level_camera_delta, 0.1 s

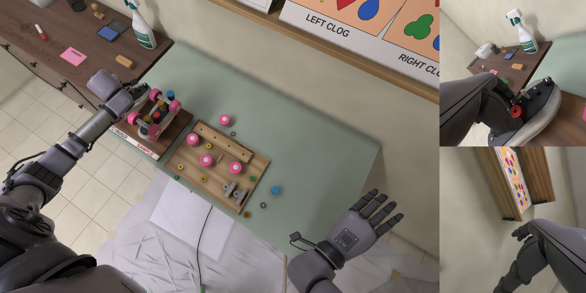R 368 570 43, 82 44 36, 18 -80 57, 96, tips 15 -12 123, 26 105 124, 5 106 125, -16 106 122, -40 102 103. L -379 728 498, 1 100 -1, 50 -1 -87, 26, tips 14 -23 125, 22 -65 126, 5 -62 125, -11 -40 61, -27 -37 55. Base. Head 33 69. Camera 869, 0 93 36, 100 0 0

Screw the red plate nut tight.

R500500501500500500500i500500500m500500500r500500500 L501502500500459501511t502504499i501494499m500493500r500500504l500500504 B500500500 E499500
